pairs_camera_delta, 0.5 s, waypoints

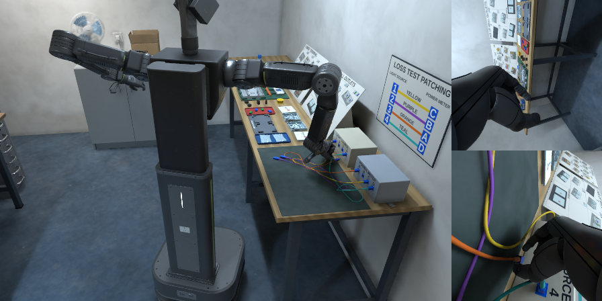R 485 36 1515, 73 60 33, 3 -51 86, 13, tips 12 21 104, 13 57 106, 6 37 62, -8 34 56, -18 33 50. L -445 -315 1724, 0 22 98, -100 1 0, 13, tips 12 -22 104, 13 -58 106, 5 -37 62, -8 -34 56, -18 -33 50. Base. Camera 836, -1 -86 -52

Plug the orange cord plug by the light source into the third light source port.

R: position x=+2 y=-1 z=+12 rotation rx=+0.1 ry=+4.8 rz=+3.0 grip=-1 index index_x=+0 index_y=+0 index_z=+0 middle middle_x=+0 middle_y=+0 middle_z=+1 ring ring_x=+0 ring_y=+0 ring_z=+0 little little_x=+0 little_y=+0 little_z=+0 | L: position x=+0 y=+0 z=+0 rotation rx=-0.1 ry=-0.2 rz=-0.3 grip=+1 thumb thumb_x=+0 thumb_y=+0 thumb_z=+0 index index_x=+0 index_y=+0 index_z=+0 middle middle_x=+0 middle_y=+0 middle_z=+0 ring ring_x=+0 ring_y=+0 ring_z=+0 little little_x=+0 little_y=+0 little_z=+0 | base forward=+0 left=+0 turn_left=+0.0
